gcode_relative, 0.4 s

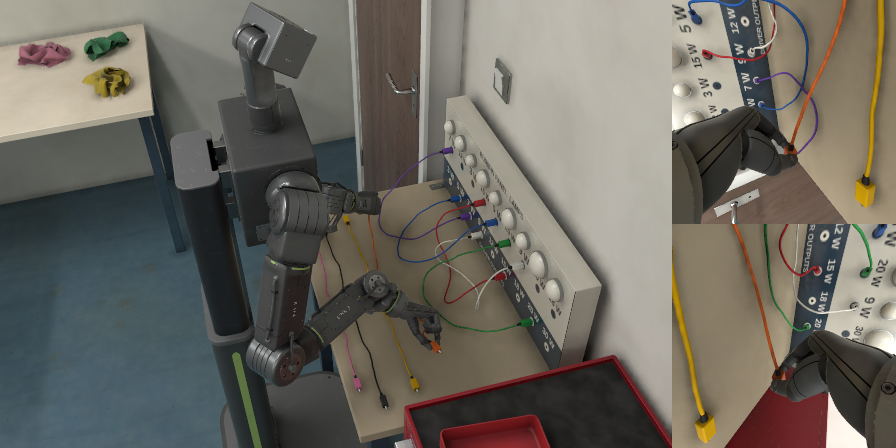R 339 -246 69, 19 -74 -65, 95 31 -8, 3, tips 12 28 104, 13 50 105, 5 37 54, -8 35 48, -18 35 44. L 323 255 74, 20 73 -65, -94 34 9, 2, tips 14 -30 104, 13 -50 105, 6 -38 53, -9 -36 47, -18 -35 43. Base. Camera -55 -1282 1440, 13 73 -67, 97 -23 -6

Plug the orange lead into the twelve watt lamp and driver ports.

T1 G91 G1 X43.6 Y76.5 Z38.2 A-1.9 B1.9 C13.0 S0.0
T1 M100 (thumb) 0.3 2.3 -1.0
T1 M100 (index) 1.0 -2.4 -1.2
T1 M100 (middle) 0.0 1.1 -0.4
T1 M100 (ring) 0.1 0.9 -0.9
T2 G91 G1 X12.5 Y-4.4 Z39.5 A2.6 B2.7 C-11.8 S0.0
